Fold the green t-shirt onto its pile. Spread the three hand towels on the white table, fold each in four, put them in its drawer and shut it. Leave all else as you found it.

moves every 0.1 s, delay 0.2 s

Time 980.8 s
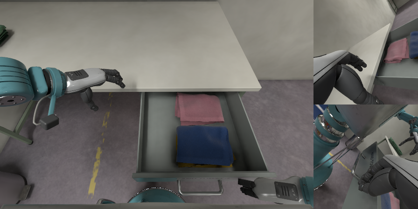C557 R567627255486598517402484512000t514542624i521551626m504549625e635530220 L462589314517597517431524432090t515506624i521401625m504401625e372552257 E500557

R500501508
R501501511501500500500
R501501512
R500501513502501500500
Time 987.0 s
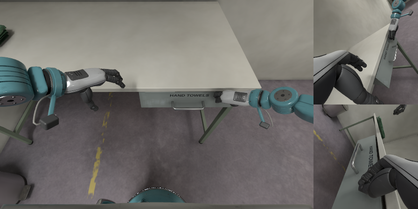C557 R568631338492585551404480518000t514541623i522551625m504549624e626560257 L462589314517597517431524432090t515506624i521401625m504401625e372552257 E500557

R500499489498500500500t500491500i500510500m500510500
R501500488t500496501i500504501m500504501 Lt500501500i500499500m501499500
R501500488498500501500t500493501i500507501m500508501
R501499488498500501500t501497501i500503500m500504500 Lt500501500i500499500m500498500
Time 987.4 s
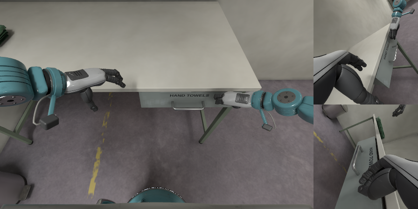C557 R568630335491587549404479519005t514537624i521557625m504556625e627558255 L462589314517597517431524432093t515507624i521399625m504399625e372552257 E500557

R501498488497500501500t501493500i500507499m500508499
R502498488497500501500t501499500i500501500m500501500 Lt500501500i500499500
R502498487497500501500t500495500i500505500m500505500
R504497486496500501500t500498500i500502500m500502500 Lt500501500i500499500m500499500
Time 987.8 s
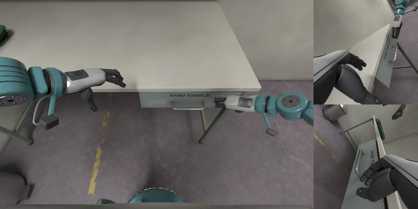C557 R569630329490588546404479520018t515530625i521563626m504564625e629556252 L462589314517597517431524432096t515509624i521398625m504398626e372552257 E500557

R505495485495500501500t500492500i500508500m500507500
R507494485495501502500t500498500i500501500m500501500 Lt500501500i500499500m500498500
R507493484496501502500t500494500i500505500m500505500
R508492483496500502500t500498500i500501500m500501500 Lt500501500i500499500
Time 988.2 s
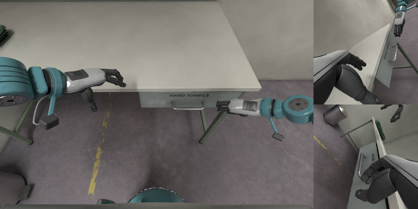C557 R570629323489590542404479521028t515526624i521568626m504569625e631554248 L462589314517597517431524432096t515510624i521396625m504397626e372552257 E500557

R509491484495500501500t500493500i500507500m500507500 Lm500499500
R509491485495501501500t500498500i500502500m500502500 Lt500502500m500499500
R509491486495501502500t500494500i500506500m500506500 Li500499500
R509490486496501502500t500498500i500501500m500501500 Li500499500m500499500
